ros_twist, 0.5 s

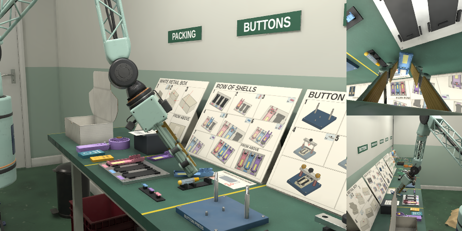R 564 -678 832, 50 -29 -82, 50 87 0, 52. Camera -4 -1573 1142, 49 86 -15, 87 -50 0

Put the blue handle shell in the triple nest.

twist: {linear: {x: 0.000, y: -0.001, z: 0.013}, angular: {x: 0.00, y: 0.00, z: 0.00}}
gripper: {position: 0.033}
